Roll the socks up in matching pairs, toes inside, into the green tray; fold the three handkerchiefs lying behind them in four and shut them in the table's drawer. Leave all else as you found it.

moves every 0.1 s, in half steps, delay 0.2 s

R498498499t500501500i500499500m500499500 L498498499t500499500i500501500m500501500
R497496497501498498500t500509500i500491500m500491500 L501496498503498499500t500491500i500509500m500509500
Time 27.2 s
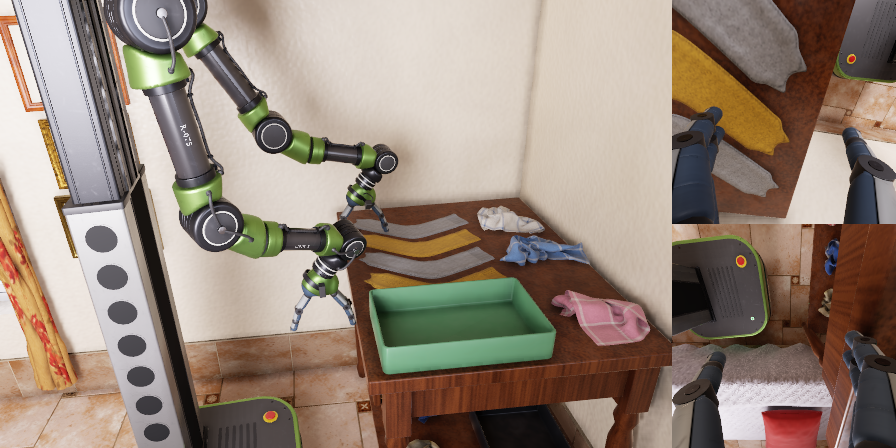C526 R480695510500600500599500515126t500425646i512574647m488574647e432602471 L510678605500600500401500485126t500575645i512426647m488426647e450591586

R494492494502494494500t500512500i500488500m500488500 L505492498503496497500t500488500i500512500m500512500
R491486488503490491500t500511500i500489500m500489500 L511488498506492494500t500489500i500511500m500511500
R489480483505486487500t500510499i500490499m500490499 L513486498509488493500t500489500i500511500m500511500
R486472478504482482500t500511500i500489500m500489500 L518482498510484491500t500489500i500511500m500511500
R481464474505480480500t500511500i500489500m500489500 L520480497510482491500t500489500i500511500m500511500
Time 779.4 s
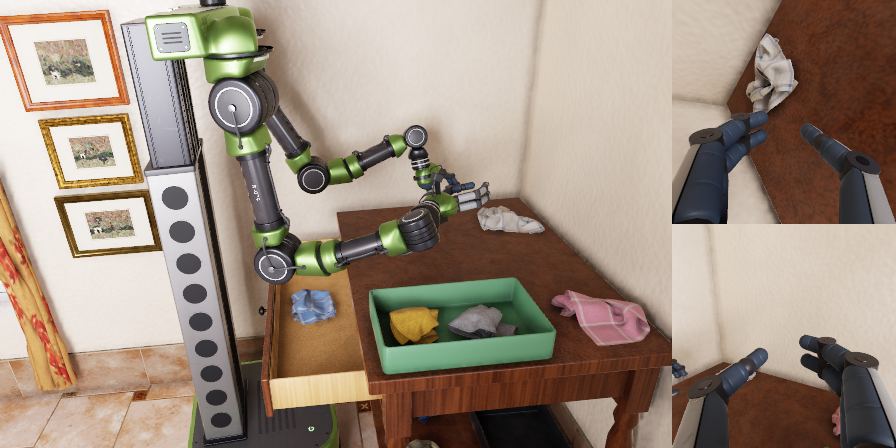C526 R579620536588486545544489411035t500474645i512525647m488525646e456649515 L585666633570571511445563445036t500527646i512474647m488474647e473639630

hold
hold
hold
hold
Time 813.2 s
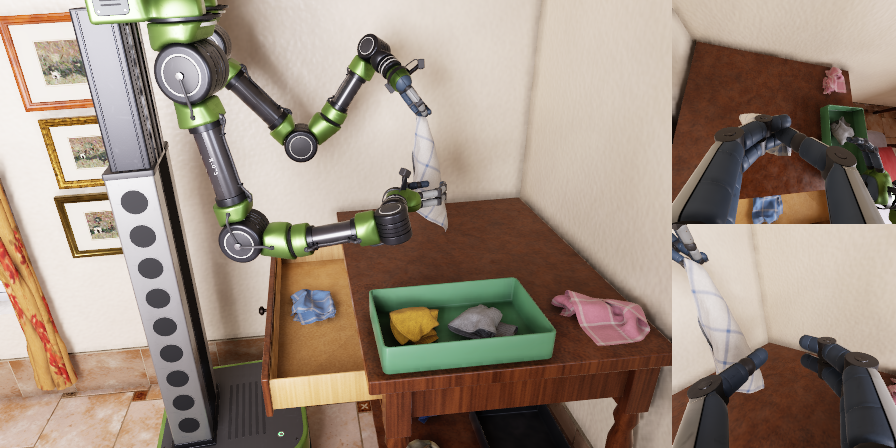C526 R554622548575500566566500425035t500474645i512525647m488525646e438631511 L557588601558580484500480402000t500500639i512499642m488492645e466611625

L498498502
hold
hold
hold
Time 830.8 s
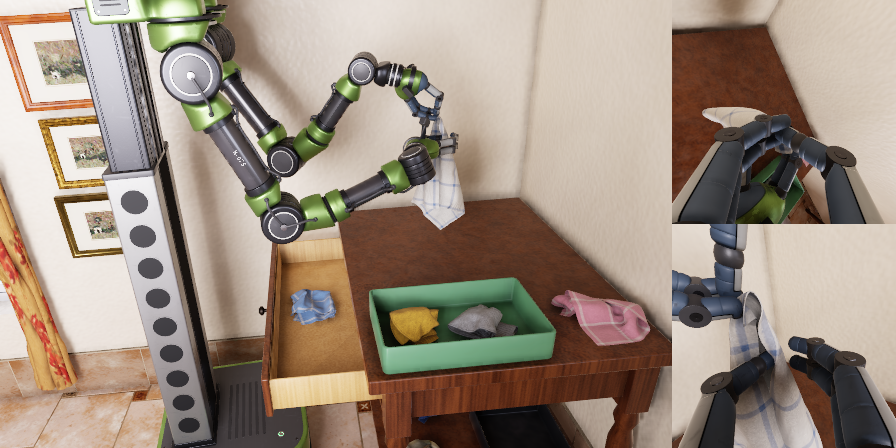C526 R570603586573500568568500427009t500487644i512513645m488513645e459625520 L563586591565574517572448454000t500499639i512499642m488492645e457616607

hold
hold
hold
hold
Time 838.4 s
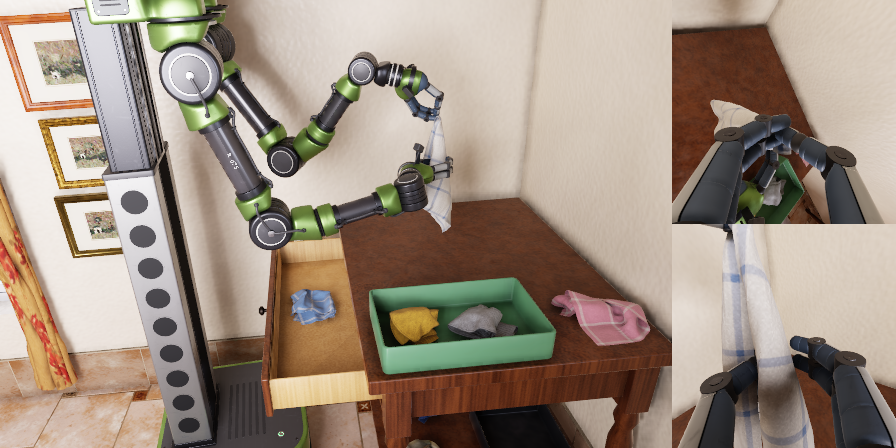C526 R566618582573500568568499427014t500484646i512515646m488515647e452627518 L563586591565574517572448454000t500499639i512499642m488492645e457616607

R484500485
R484500484
R486500484
R486500484
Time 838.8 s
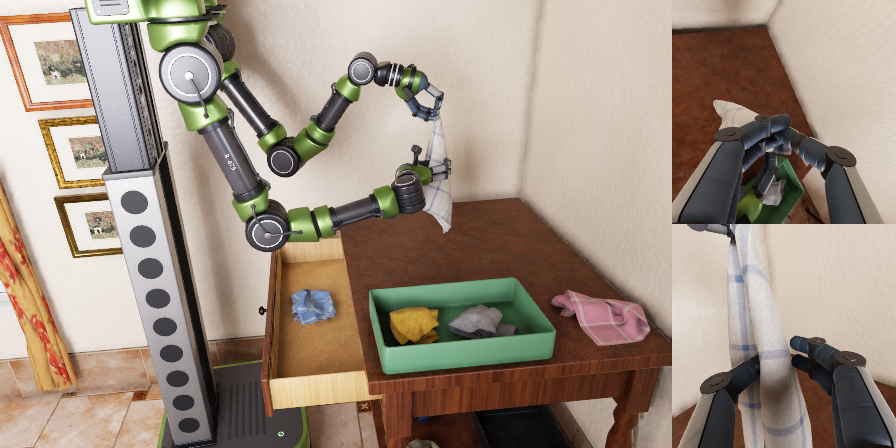C526 R564619579573500568568500427014t500484646i512515646m488515647e450628517 L563586591565574517572448454000t500499639i512499642m488492645e457616607

R488500488
R491500493
hold
hold
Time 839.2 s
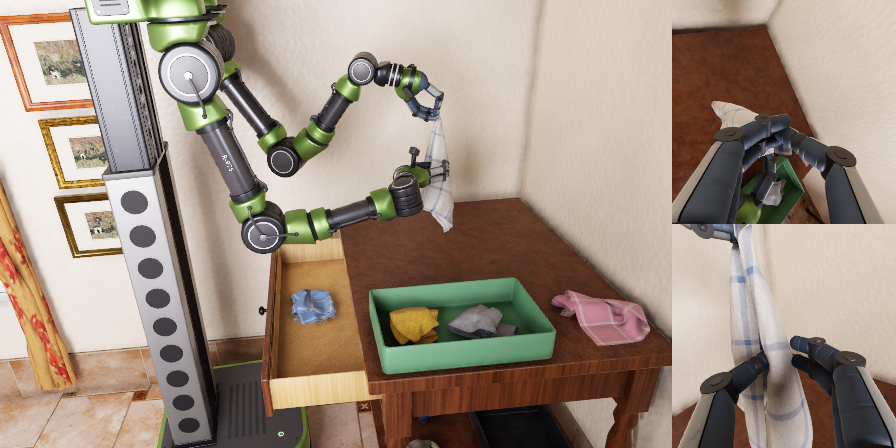C526 R563619577573500568568500427014t500484646i512515646m488515647e448629516 L563586591565574517572448454000t500499639i512499642m488492645e457616607

hold
hold
hold
hold
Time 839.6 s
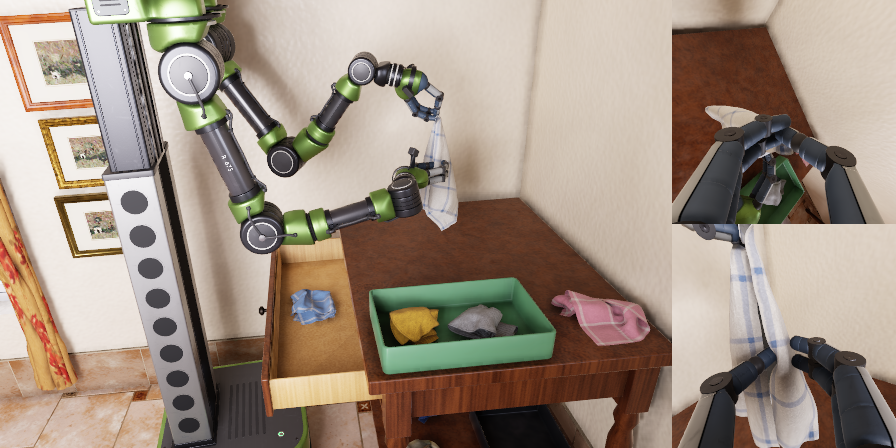C526 R562619576573500568568500427014t500484646i512515646m488515647e448629516 L563586591565574517572448454000t500499639i512499642m488492645e457616607

hold
hold
hold
hold
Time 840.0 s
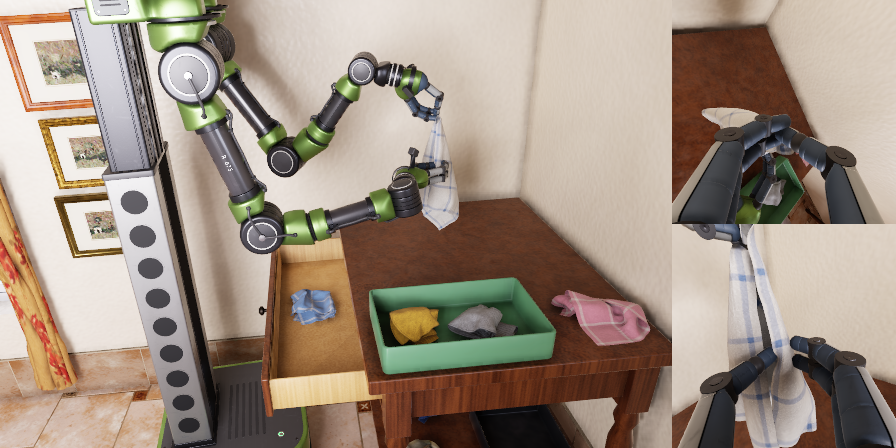C526 R562619576573500568568500427014t500484646i512515646m488515647e448629516 L563586591565574517572448454000t500499639i512499642m488492645e457616607

hold
hold
R497498504500502500500
R497498506500506502500
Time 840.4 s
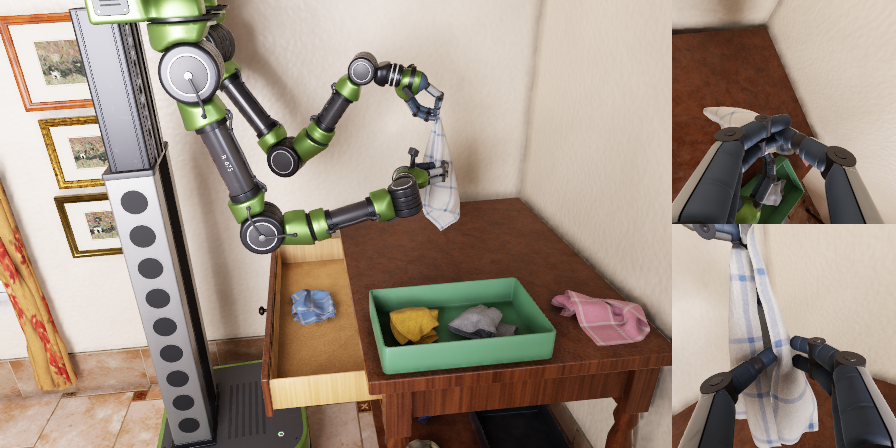C526 R562619576573500568568500427014t500484646i512515646m488515647e448629516 L563586591565574517572448454000t500499639i512499642m488492645e457616607

R496500512500510502500
R496502514500514500500
R496506516500518500500
R496506514500518500500t500501500m500499500
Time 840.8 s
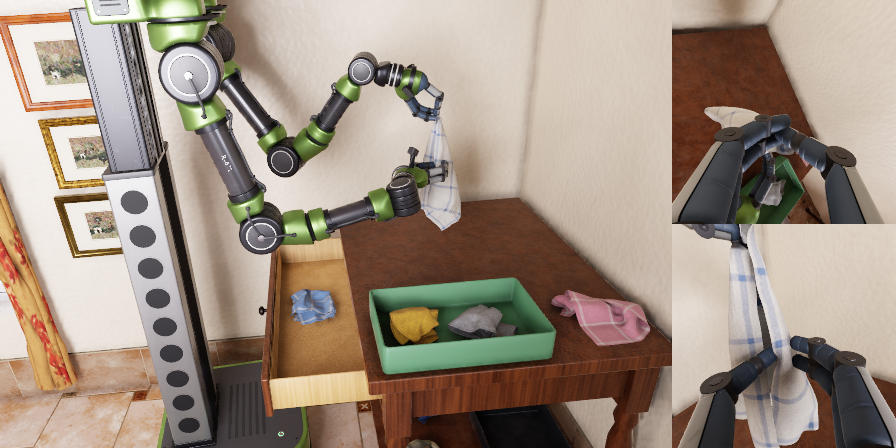C526 R562619577575500567567500425014t500484646i512515646m488515647e447629516 L563586591565574517572448454000t500499639i512499642m488492645e457616607

R496508514500518500500i500499500
R495512509500516500500
R495516509500514500500
R495520507500512500500
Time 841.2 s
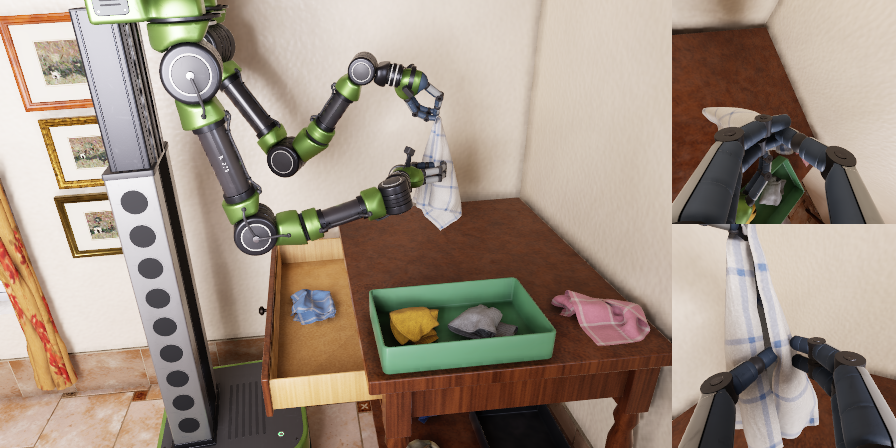C526 R562620579580501559559501420014t500484646i512515646m488515647e443630517 L563586591565574517572448454000t500499639i512499642m488492645e457616607

R493524505500512500500
R493526505500512500500
R493524503498510500500
R495520503498508498500
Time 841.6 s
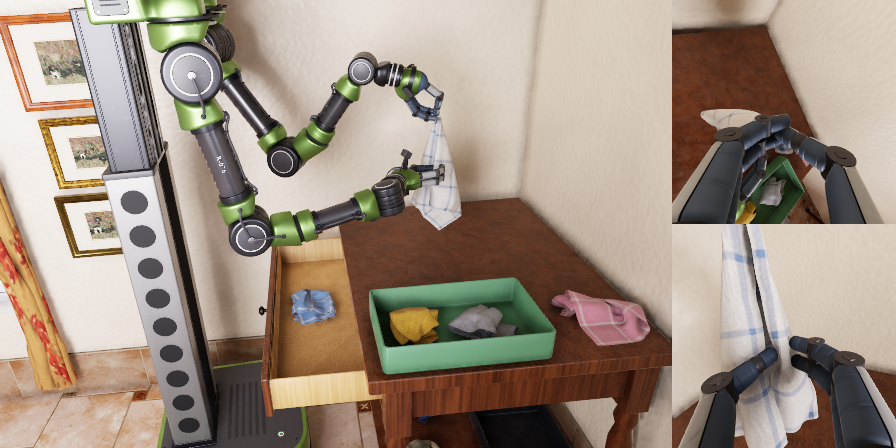C526 R562623580585501553553501415013t500485646i512514646m488514647e440630517 L563586591565574517572448454000t500499639i512499642m488492645e457616607

R496514501
R498508502500502500500
hold
hold
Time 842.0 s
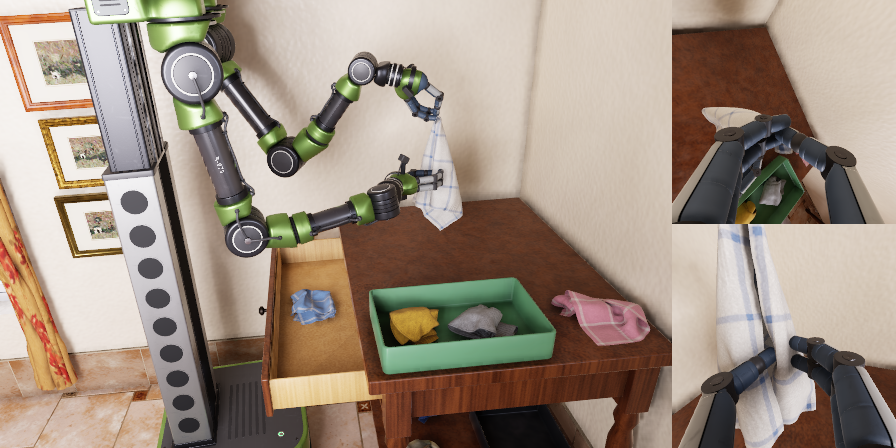C526 R561627580587500549549500413013t500485646i512514646m488514647e438631517 L563586591565574517572448454000t500499639i512499642m488492645e457616607

hold
hold
hold
hold
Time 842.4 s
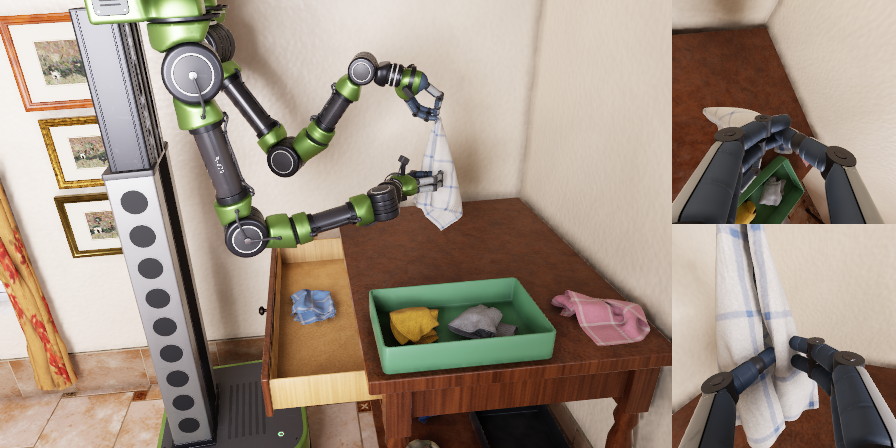C526 R561627580587501549549500413013t500485646i512514646m488514647e437631517 L563586591565574517572448454000t500499639i512499642m488492645e457616607

hold
hold
hold
hold
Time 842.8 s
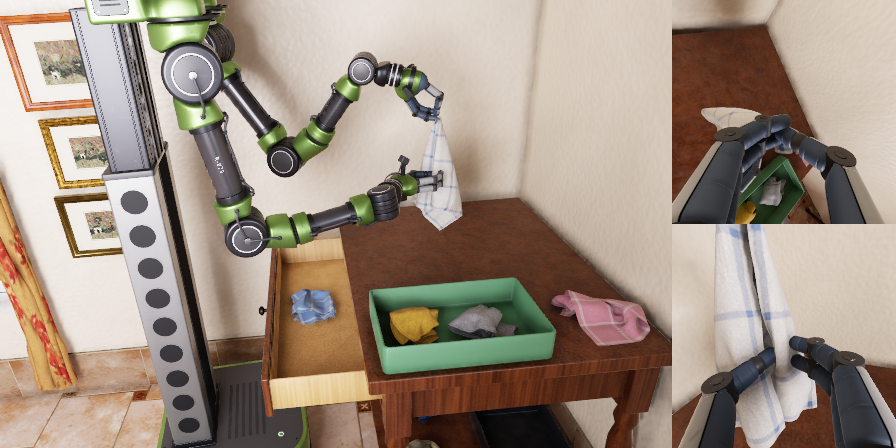C526 R561627580587501549549500413013t500485646i512514646m488514647e438631517 L563586591565574517572448454000t500499639i512499642m488492645e457616607

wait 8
R496498497
R495496493500498500500
R492496489
R492494485500496498500
R490494482500494498500
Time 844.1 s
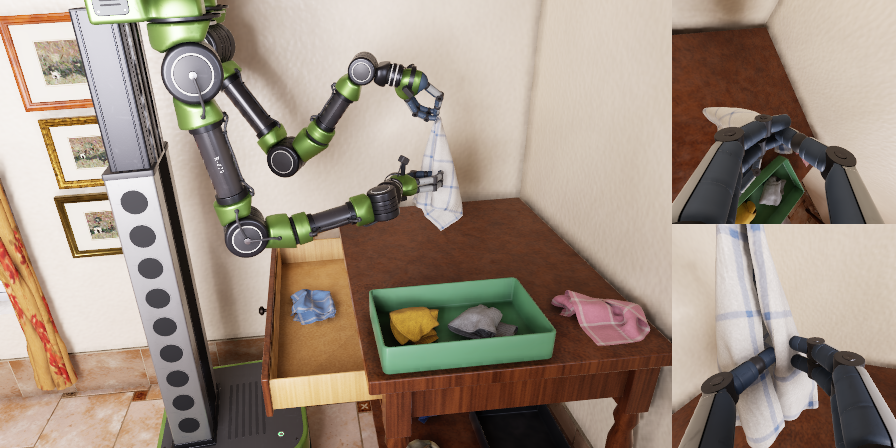C526 R561627580587501549549500413013t500485646i512514646m488514647e437631517 L563586591565574517572448454000t500499639i512499642m488492645e457616607

R490494482500494498500
R490494482500494500500
R492494483500494500500
R492494485
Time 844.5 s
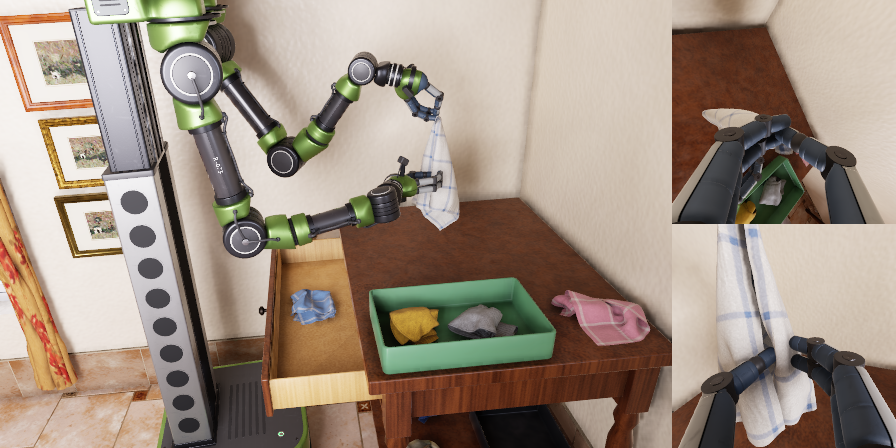C526 R560627577586500551551500414013t500485646i512514646m488514647e437631516 L563586591565574517572448454000t500499639i512499642m488492645e457616607

R494494485500496500500
hold
hold
hold
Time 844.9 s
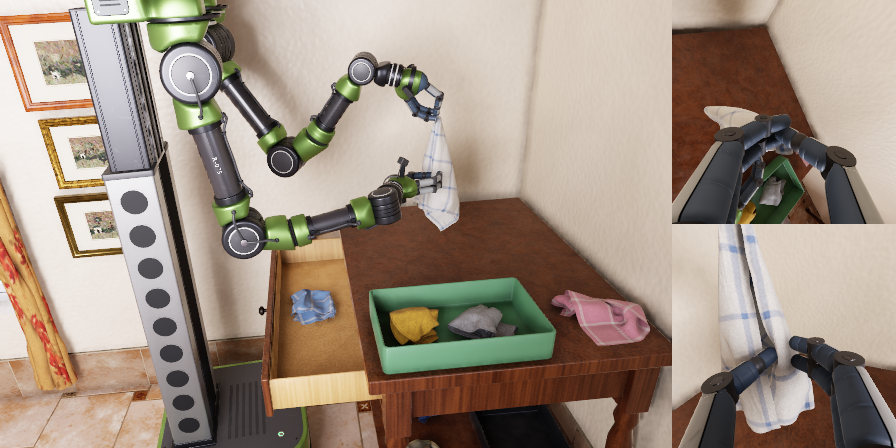C526 R559626575584500554554500416013t500485646i512514646m488514647e437631515 L563586591565574517572448454000t500499639i512499642m488492645e457616607

hold
hold
hold
hold
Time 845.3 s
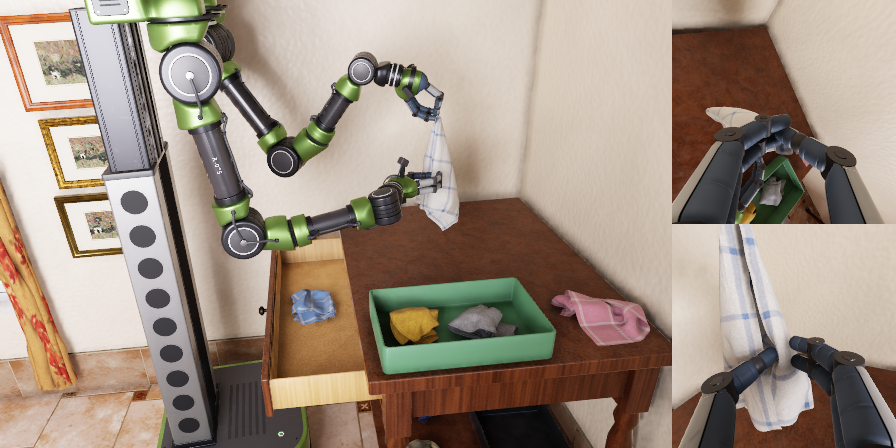C526 R559626574584500554554500416013t500485646i512514646m488514647e437631515 L563586591565574517572448454000t500499639i512499642m488492645e457616607

hold
hold
hold
R495498503t500502500i500499500m500498500
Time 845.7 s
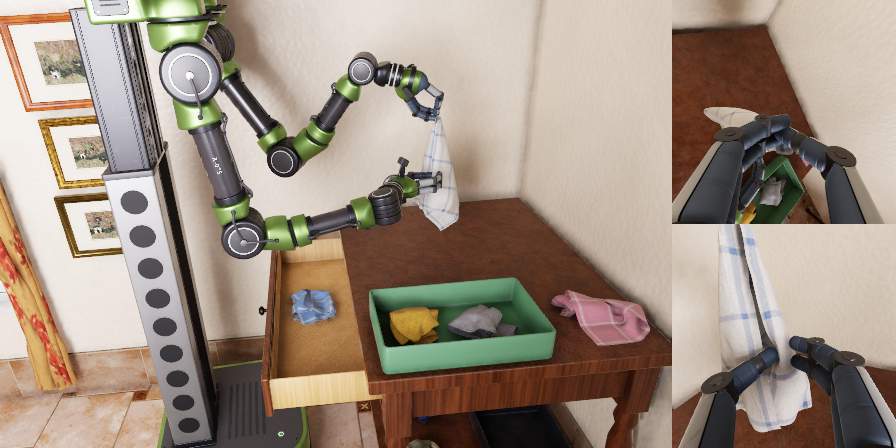C526 R559626574584500554554500416013t500485646i512514646m488514647e437631515 L563586591565574517572448454000t500499639i512499642m488492645e457616607

R493498505t500506498i500496499m500496499
R493500507t500517492i500487495m500487495
R493500509t500526485i500479490m500479490
Rt500500502i500498501m500498501
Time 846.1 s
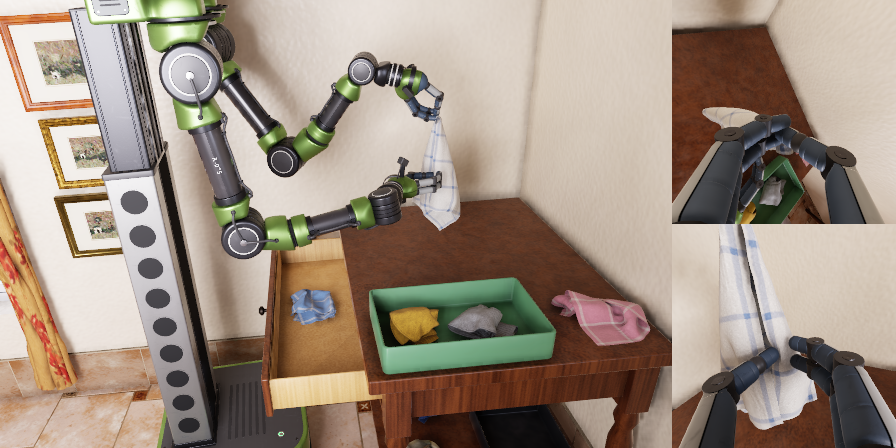C526 R559626574584500554554500416009t500487645i512513646m488513647e436631515 L563586591565574517572448454000t500499639i512499642m488492645e457616607

Rt500494506i500502504m500502504
Rm500501503
Rt500500502i500498501m500498501
Rt500510495i500492496m500491496
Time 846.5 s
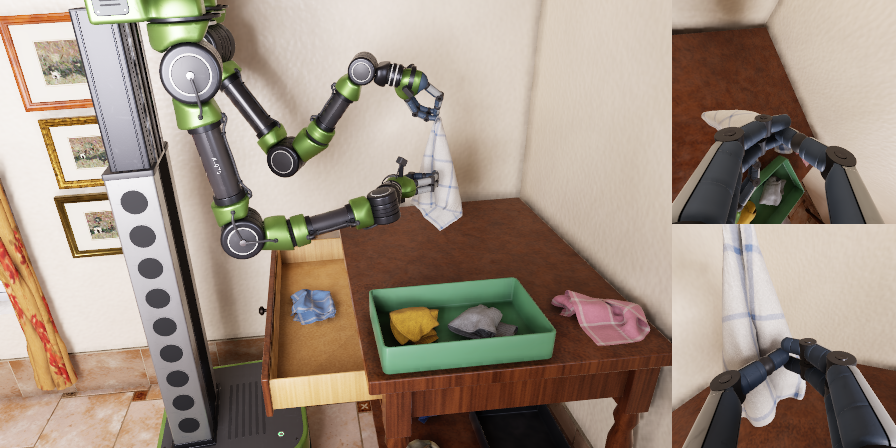C526 R558626575584500554554500416000t500495643i512506645m488506646e436631515 L563586591565574517572448454000t500499639i512499642m488492645e457616607

Rt500522487i500483491m500483491
Rt500528480i500477486m500477486
Rt500521487i500483491m500482491
Rt500513493i500488495m500488494
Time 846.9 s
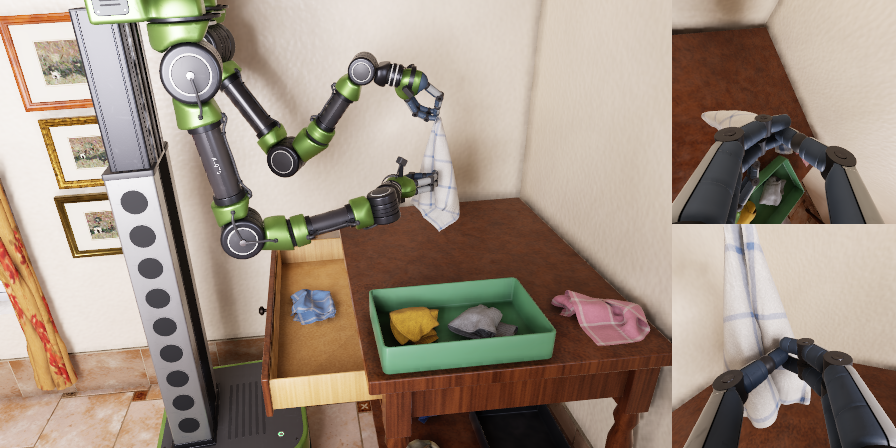C526 R558626576584500554554500416000t500497643i512503645m488503645e436631515 L563586591565574517572448454000t500499639i512499642m488492645e457616607

Rt500505498i500495498m500495498
Rt500499500i500499500m500499500
Rt500495502i500503501m500503501
Ri500503501m500503501
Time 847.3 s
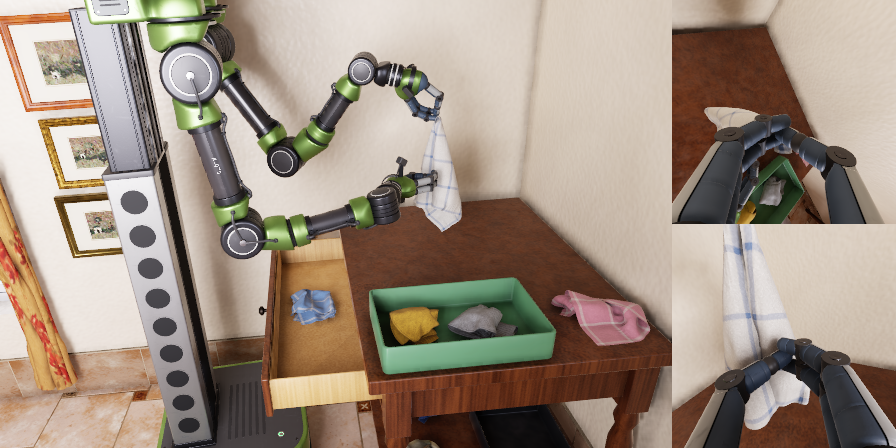C526 R558626576584500554554500416000t500500642i512502645m488501645e436631515 L563586591565574517572448454000t500499639i512499642m488492645e457616607

Rt500496501i500503501
hold
Rm500502501
R496498499t500496501i500503501m500503501 L498498500500502500500
